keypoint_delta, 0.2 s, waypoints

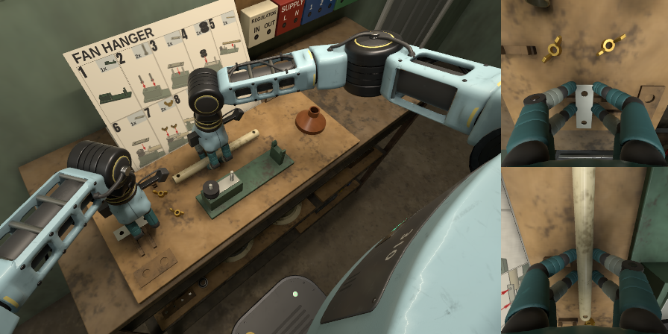R -69 591 405, -1 100 0, 62 0 -79, 15, tips 19 -15 130, 19 16 131, -19 16 131, -19 -15 130. L -213 590 233, 0 100 0, 63 0 -78, 20, tips 19 18 130, 19 -18 131, -19 -18 130, -19 18 131. Base. Camera 625, 4 84 54, 100 -5 0

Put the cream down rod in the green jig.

R510475498509500490490500513t500516493i500476488m500475488r500524488 L514475506490500511509500488t500484493i500526488m500524489r500475489 B500500500
